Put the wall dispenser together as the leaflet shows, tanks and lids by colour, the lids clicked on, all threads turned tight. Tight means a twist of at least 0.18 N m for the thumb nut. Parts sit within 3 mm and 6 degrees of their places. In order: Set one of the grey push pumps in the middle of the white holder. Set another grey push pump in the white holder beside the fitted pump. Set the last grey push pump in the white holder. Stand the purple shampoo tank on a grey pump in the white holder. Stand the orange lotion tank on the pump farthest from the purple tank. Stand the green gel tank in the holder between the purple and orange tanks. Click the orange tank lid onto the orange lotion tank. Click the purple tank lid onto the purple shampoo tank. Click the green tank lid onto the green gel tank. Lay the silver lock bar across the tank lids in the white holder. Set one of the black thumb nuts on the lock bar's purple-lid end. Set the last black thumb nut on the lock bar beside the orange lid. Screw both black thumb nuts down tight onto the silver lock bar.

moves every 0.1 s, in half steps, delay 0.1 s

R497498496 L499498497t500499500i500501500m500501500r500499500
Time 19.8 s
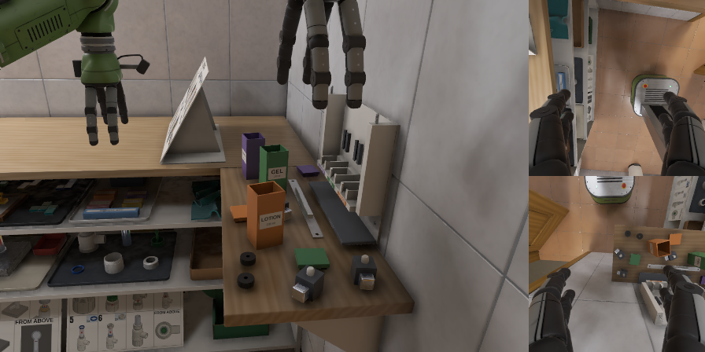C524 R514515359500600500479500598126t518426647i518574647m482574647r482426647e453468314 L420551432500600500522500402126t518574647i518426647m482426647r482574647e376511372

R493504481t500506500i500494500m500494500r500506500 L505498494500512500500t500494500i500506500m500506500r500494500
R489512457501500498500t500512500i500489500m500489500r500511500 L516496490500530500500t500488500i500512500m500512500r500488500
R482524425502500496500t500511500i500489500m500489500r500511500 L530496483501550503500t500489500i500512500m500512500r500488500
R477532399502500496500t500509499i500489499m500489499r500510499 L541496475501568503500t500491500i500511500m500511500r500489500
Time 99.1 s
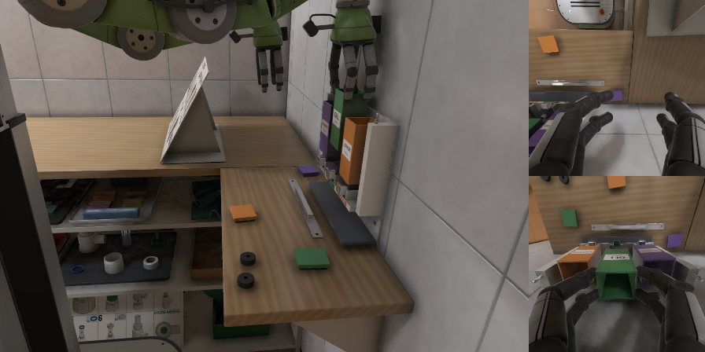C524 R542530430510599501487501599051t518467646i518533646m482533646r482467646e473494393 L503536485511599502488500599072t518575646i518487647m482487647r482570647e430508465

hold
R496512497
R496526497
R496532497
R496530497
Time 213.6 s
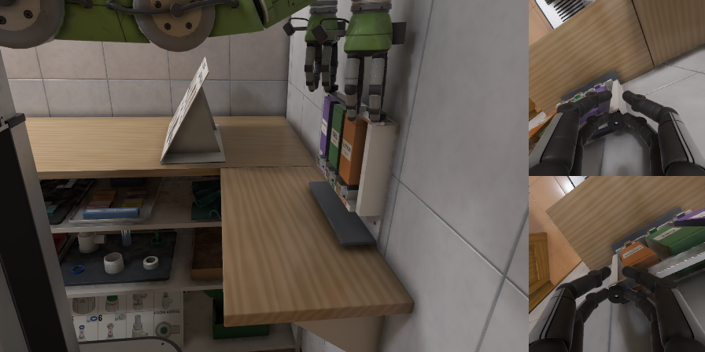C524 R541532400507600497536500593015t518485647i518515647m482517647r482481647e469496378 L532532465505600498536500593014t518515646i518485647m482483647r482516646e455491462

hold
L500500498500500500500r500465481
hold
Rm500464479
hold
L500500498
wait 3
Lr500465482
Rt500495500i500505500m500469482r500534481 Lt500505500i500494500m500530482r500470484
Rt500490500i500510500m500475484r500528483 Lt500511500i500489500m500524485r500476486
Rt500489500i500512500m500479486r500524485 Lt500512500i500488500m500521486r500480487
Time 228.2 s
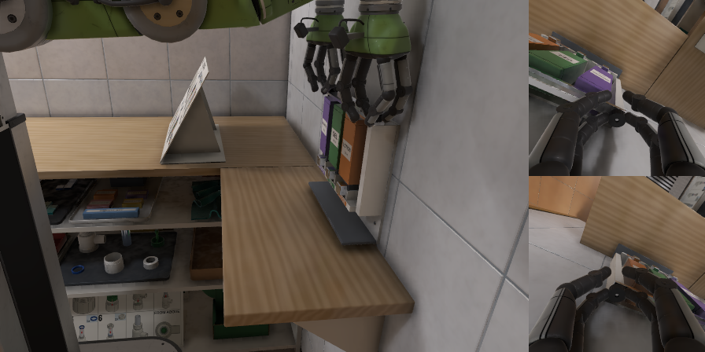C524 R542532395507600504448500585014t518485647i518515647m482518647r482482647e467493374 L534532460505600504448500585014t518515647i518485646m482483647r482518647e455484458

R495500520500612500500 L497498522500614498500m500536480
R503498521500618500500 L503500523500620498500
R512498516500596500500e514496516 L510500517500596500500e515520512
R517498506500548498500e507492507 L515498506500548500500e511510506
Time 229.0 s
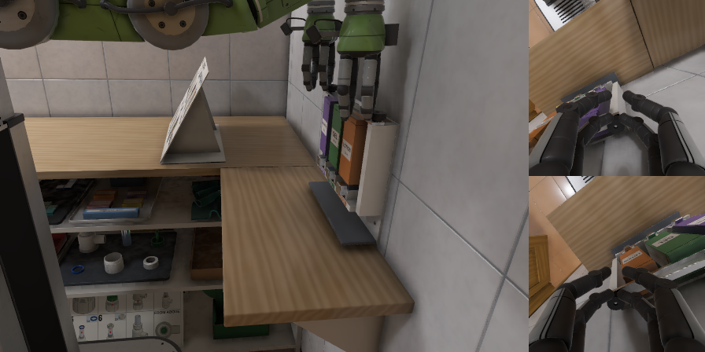C524 R539532401506600498536500593014t518485647i518515647m482508644r482487645e468496378 L531532466505600498536500593014t518515647i518485646m482487645r482511645e455491462

Rt500495500i500505500m500482488r500526484 Lt500505500i500495500m500525485r500477485
R524494487t500489500i500510500m500489491r500519487 L519496490t500511500i500489500m500518488r500484488
Rt500486500i500514500m500497494r500512490 L519494490t500514499i500486500m500512490r500491490
Rm500499495r500509492 L519494490t500510500m500509492r500493492
Rm500502497r500507494 Lt500505500m500506494r500495494
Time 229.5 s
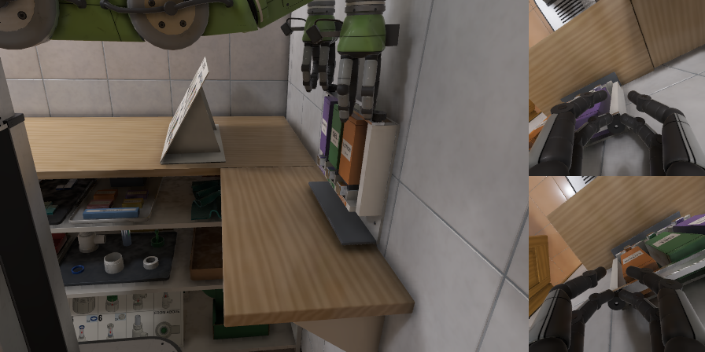C524 R539532401505600498536500593036t518473647i518525647m482512643r482486643e468496378 L531532466505600498536500593037t518527647i518474647m482486643r482514643e456491462

Rm500504499r500505496 Lm500504496r500497496
Rm500504500r500504497 Lm500502498r500499498
Rm500505501r500503498 Lm500500499r500501500
Rm500506502r500502499 Lm500499501r500502501
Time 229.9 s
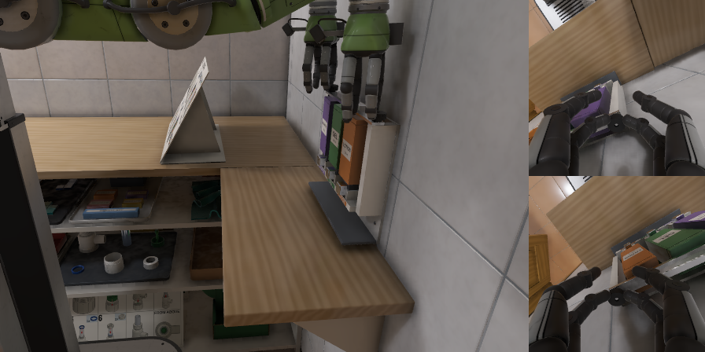C524 R541532400506600498537500593043t518470647i518530647m482518642r482482643e469495378 L532532465506600498536500593043t518530647i518470647m482483642r482518642e456490462

Rm500507502r500501500 Lm500498502r500503502
Rm500507503r500498501 Lm500496502r500503502
R496496499m500506503r500497502 L494496501m500495502r500505502
Rm500504502r500495502 L494496501m500492503r500506503
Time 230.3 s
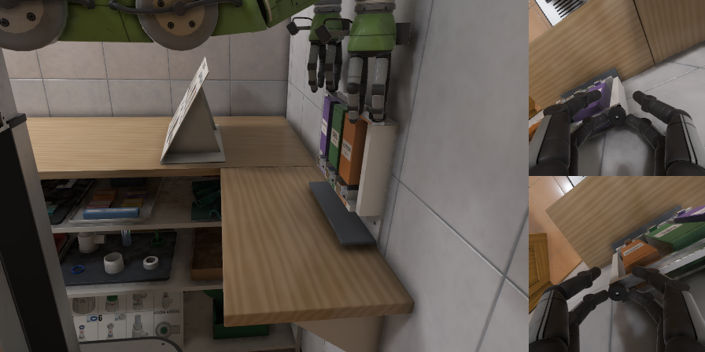C524 R543532399507600498536500593043t518470647i518529647m482526644r482480643e469495378 L535532464506600498536500593043t518530647i518470647m482479644r482522644e456490461

Ri500501500r500494502 Lm500493502r500506502
Rr500493502 Lr500505502
Rm500501500
Rr500496501 Lm500498500
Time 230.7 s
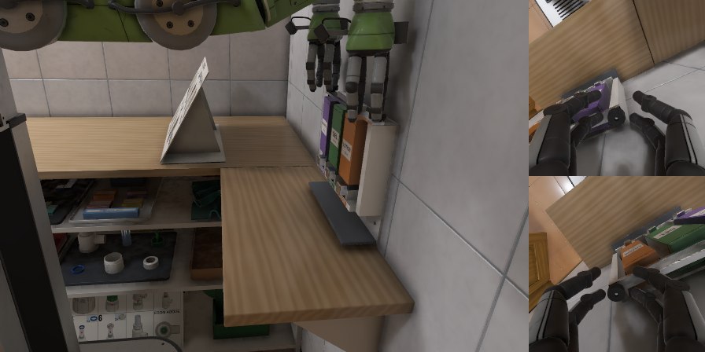C524 R542531400507600497536500593044t518470647i518530647m482529646r482474645e469495378 L534531465506600498536500593044t518530647i518470647m482472646r482528646e456490462

hold
R496488497 L496490499
R494474497500498500500 L494476501
R482466483500492500500 L481470508500492500500
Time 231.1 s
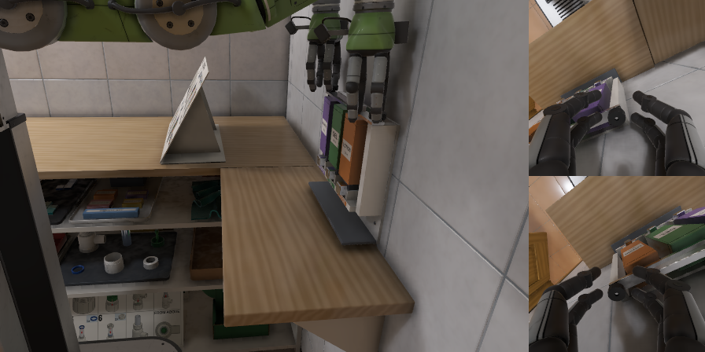C524 R542531399507600497536500593044t518470647i518530647m482530646r482470646e469495378 L534531464506600498536500593044t518530647i518470647m482470646r482530647e456490462

R461472463500480498500 L459474519498480498500
R441482442500470498500 L433486532498470498500
R427492428498464498500e425494458 L414494539500462498500e434526509
R424500421498460498500e421504457 L408498542500460498500e429536507
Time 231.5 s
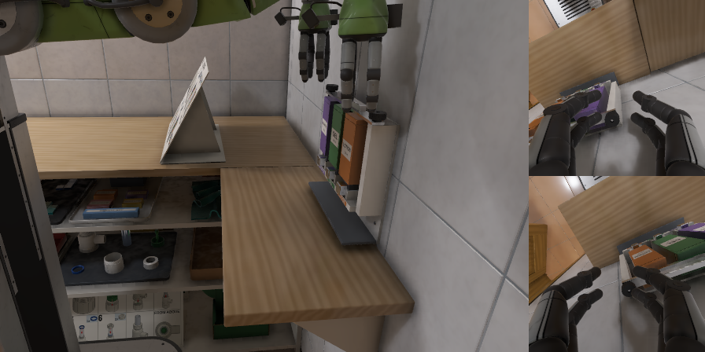C524 R536526392508600499523499597044t518470647i518530647m482530646r482470646e461493373 L527526469508600498524500597044t518530647i518470647m482470646r482530647e448488463

R426506422498460500500e428522462 L410502543500460498500e433536505
R438508431498464500500e441524470 L423504536500464500500e441528502
R456506448498474500500e458520480 L444504529500472500500e458518500
R472504468498484502500e475510489 L467502518500484502500e476510501
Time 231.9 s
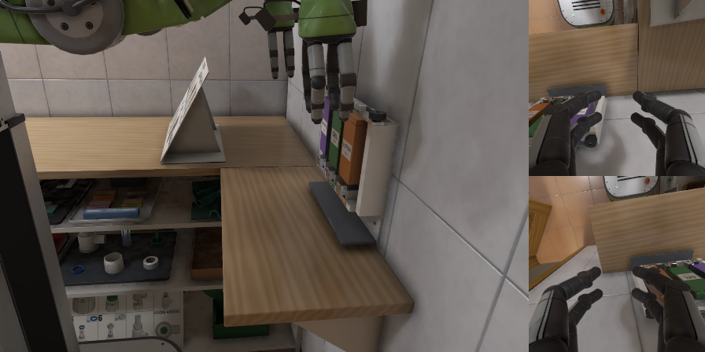C524 R519526375512599501493500600044t518470647i518530647m482530646r482470646e443497364 L507526478511599501493500600044t518530647i518470647m482470646r482530647e431497464

Re490504497 L485504508e492506501
R496500497500498502500 L496500501500498502500e502500500
hold
hold
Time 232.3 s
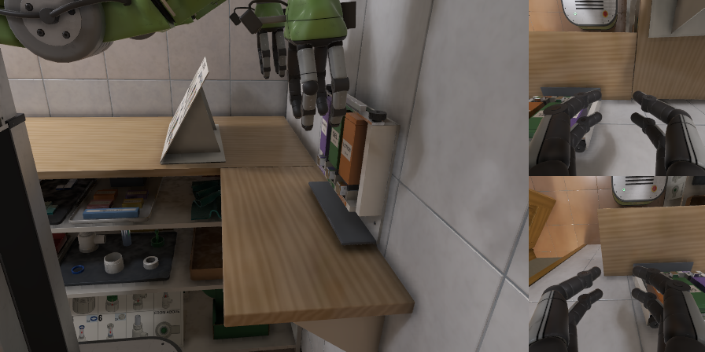C524 R517527373511599501488500599044t518470647i518530647m482530646r482470646e441498364 L504526480510599501488500599044t518530647i518470647m482470646r482530647e430498464

hold
hold
hold
hold
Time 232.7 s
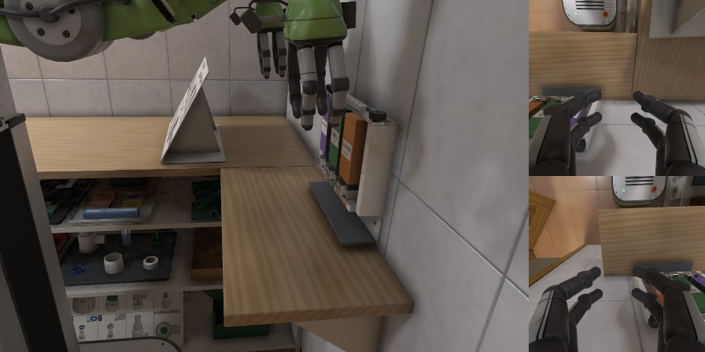C524 R517527373510599501488500599044t518470647i518530647m482530646r482470646e441498364 L504526480510599501488500599044t518530647i518470647m482470646r482530647e430498464

hold
hold
hold
hold
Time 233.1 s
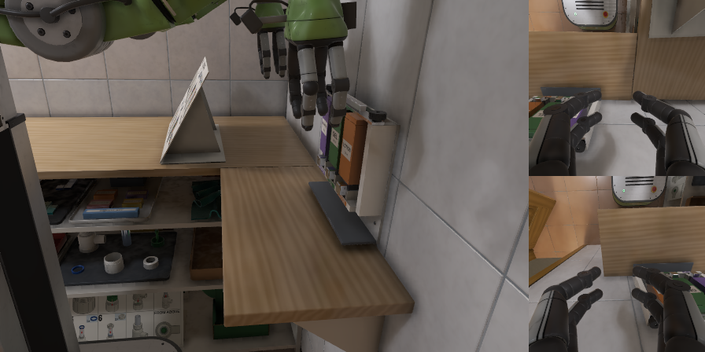C524 R517527373510599501488500599044t518470647i518530647m482530646r482470646e441498364 L504526480510599501488500599044t518530647i518470647m482470646r482530647e430498464

hold
hold
hold
hold
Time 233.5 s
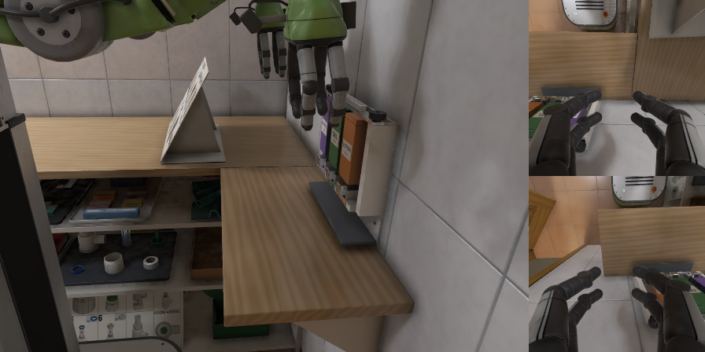C524 R517527373510599501488500599044t518470647i518530647m482530646r482470646e441498364 L504526480510599501488500599044t518530647i518470647m482470646r482530647e430498464

done
